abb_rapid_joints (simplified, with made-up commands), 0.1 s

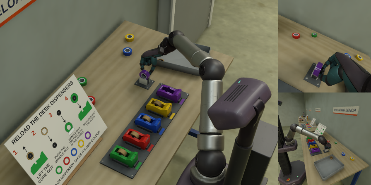R joints 62 50 25 58 22 62 -52, 552 -381 63, -1 30 -95, 100 2 0, 10, tips 15 29 125, 15 64 125, 7 44 64, -10 43 57, -22 41 53. Torso joints 565. Base. Camera -155 934 1440, 35 -61 -72, -87 -50 0
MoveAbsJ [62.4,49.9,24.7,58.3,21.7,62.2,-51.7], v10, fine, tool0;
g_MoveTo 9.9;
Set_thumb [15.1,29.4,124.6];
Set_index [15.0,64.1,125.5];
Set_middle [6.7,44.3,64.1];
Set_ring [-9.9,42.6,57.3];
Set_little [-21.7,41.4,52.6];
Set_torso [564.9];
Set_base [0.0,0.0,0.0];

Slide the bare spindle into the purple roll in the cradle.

MoveAbsJ [62.7,51.3,25.1,56.9,22.7,64.3,-50.9], v60, fine, tool0;
g_MoveTo 0.0;
Set_thumb [15.5,37.1,122.7];
Set_index [16.5,57.6,124.1];
Set_middle [6.6,44.3,64.5];
Set_ring [-10.0,42.8,57.0];
Set_little [-21.4,41.4,52.6];
